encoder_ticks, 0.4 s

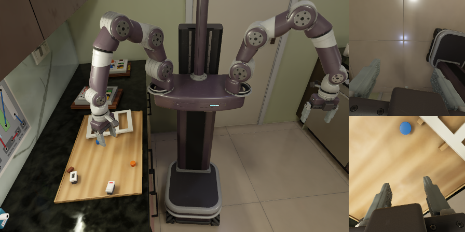R joints 42 15 36 105 -1 24 74, 300 -407 91, -1 0 -100, -91 42 1, 59. L joints 70 13 33 99 0 35 -70, 180 526 137, 0 0 -100, 0 -100 0, 94. Torso joints 761. Base. Camera 1007 -50 770, -79 -6 -61, -6 100 -2
2525,2222,2462,3243,2031,2320,2890,59,2849,2196,2428,3172,2047,2444,1247,94,761,0,0,2048

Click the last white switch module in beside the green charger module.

2375,2335,2403,3097,2038,2409,2864,59,2849,2196,2428,3172,2048,2445,1247,94,761,0,0,2048
